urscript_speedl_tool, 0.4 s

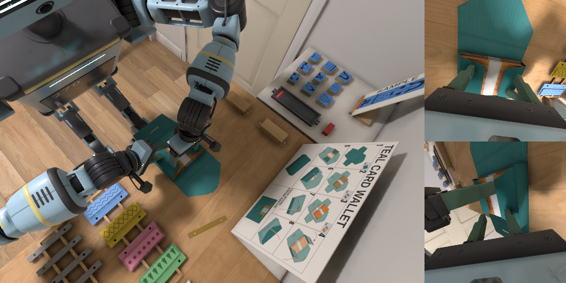R -112 668 264, 52 67 53, -46 75 -48, 40. L -39 677 257, -15 98 -15, -67 -21 -71, 88. Base. Camera 1510, 7 91 41, 100 -8 0

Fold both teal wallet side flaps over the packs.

speedl(in_tool([0.000, 0.000, 0.000, 0.00, 0.00, 0.00]), a=5) # right
rq_move(162) # right
speedl(in_tool([0.000, 0.003, 0.026, 0.44, 0.01, 0.00]), a=5) # left
rq_move(51) # left
set_base([0.000, 0.000, 0.000])
